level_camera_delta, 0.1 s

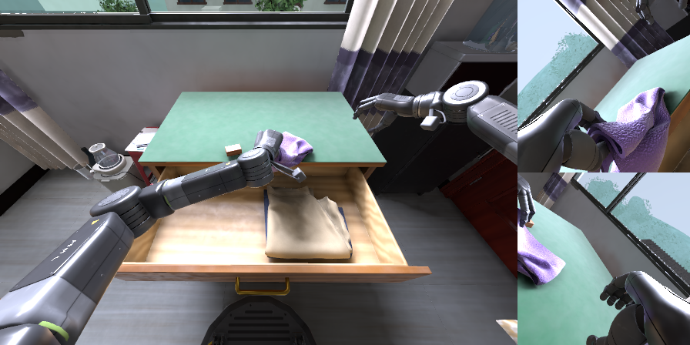R 362 342 513, -22 91 35, -66 -40 64, 54, tips 15 13 124, 21 81 125, 4 81 125, -13 82 121, -27 84 110. L 49 406 443, 4 85 52, -32 51 -80, 1, tips 19 -45 122, 21 -62 126, 4 -59 126, -13 -52 122, -27 -54 109. Base. Head 0 39. Camera 631, 0 76 65, 100 0 0

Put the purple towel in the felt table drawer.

R500500500500500500501t500500500i500500500m500500500r500499500l500500500 L499504497500502501499t502465478i498529487m501514493r500500500l500500500 B500500500
